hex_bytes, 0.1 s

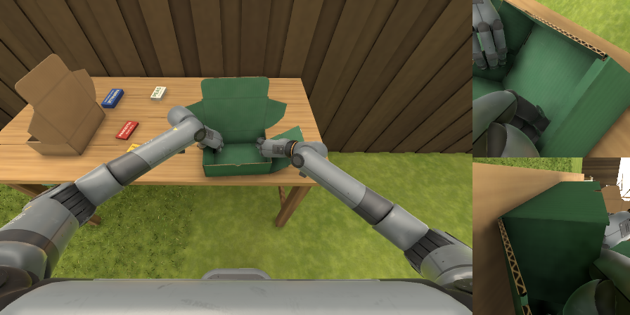R 122 604 494, -10 61 79, -99 -4 -10, 0, tips 17 40 123, 24 55 124, 6 56 124, -13 57 120. L -113 611 485, -24 91 33, -97 -24 -3, 27, tips 18 -27 123, 26 -72 125, 6 -68 124, -14 -65 120. Base. Head 0 54. Camera 644, 0 81 59, 100 0 0

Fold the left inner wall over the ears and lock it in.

800800800800800800FFF800800800800800800800800800800800800800800800800800800E6B80977F7C17FF8387E98008287F3800800800800800800800800
